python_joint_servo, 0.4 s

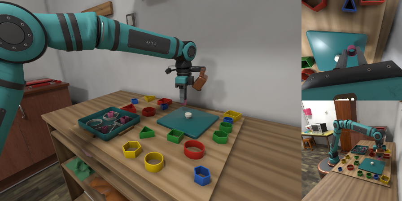R joints 11 24 77 1 76 61, 892 -162 92, 5 1 -100, 95 30 5, 27. Base. Camera 304 -543 340, 65 68 -34, 71 -70 -5
arm.servo_j([0.199, 0.424, 1.342, 0.023, 1.326, 1.059])
arm.gripper.move(0.027)
base.move(0.000, 0.000, 0.000)

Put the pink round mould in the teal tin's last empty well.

arm.servo_j([0.137, 0.238, 1.609, 0.023, 1.244, 1.046])
arm.gripper.move(0.024)
